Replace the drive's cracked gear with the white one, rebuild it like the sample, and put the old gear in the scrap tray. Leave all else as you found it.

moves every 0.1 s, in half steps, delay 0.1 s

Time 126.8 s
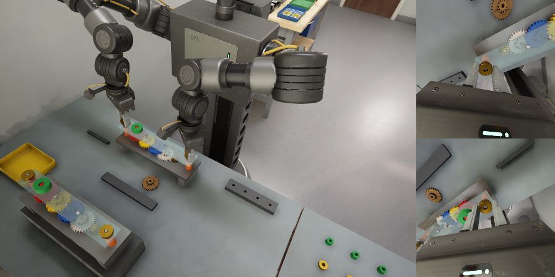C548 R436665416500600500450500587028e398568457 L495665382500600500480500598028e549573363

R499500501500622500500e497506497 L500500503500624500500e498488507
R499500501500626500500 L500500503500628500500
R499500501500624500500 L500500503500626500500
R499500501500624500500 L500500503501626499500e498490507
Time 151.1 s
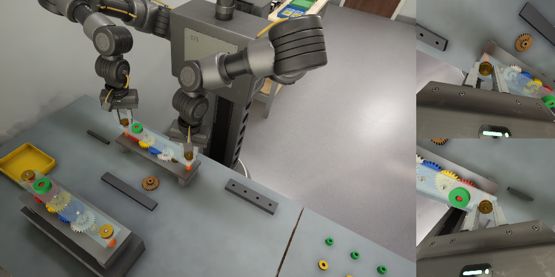C548 R436666415500600500401500486029e394576455 L495666382500600500402500519028e547562371

R500500500500402500500 L501500501500402500500
R500500500500384500500 L501500501500384500500
R501500501500380500500e506488503 L500500500500380500500e500508494
R501500501500380500500 L499500499500380500500
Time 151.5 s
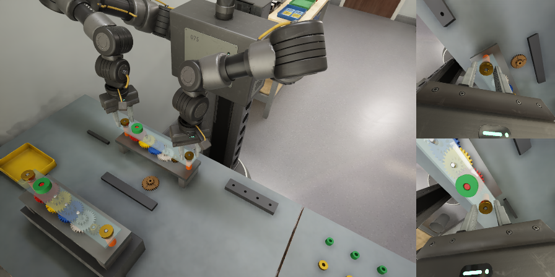C548 R436666415500600500427500432037e395575456 L495666382500600500408500460037e547564369

R499500501500380500500 L499500501500382500500
R500500500500380500500e506490503 L501500501500380500500e500508494
R500498500500382500500 L500500500499380499500
R500498500500382500500 L500500500499382499500
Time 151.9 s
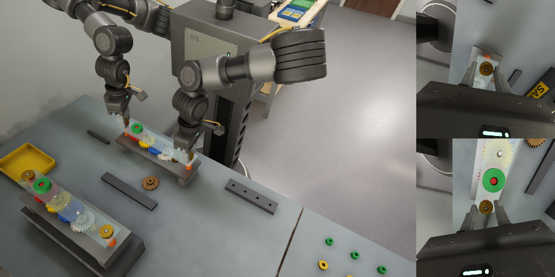C548 R436666416500600500505500400037e396573456 L495666382500600500471500404037e548566368

R500500500500380500500e506490503 L500500500500380500500
R500500500500380500500 L500500500500380500500
R500500500500380500500 L500500500500380500500e501506496
R500500500500380500500 L500500500500380500500
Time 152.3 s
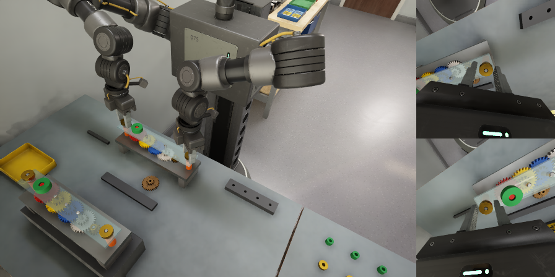C548 R436666416500600500578500438037e397570456 L495666382500600500553500415037e548568366

R500500500500380500500e508486503 L500500500497380500500
R500500500500380500500 L500500500499380499500
R500498500500382500500 L501500501500382500500e501506496
R500500500500378500500 L501500501500378500500
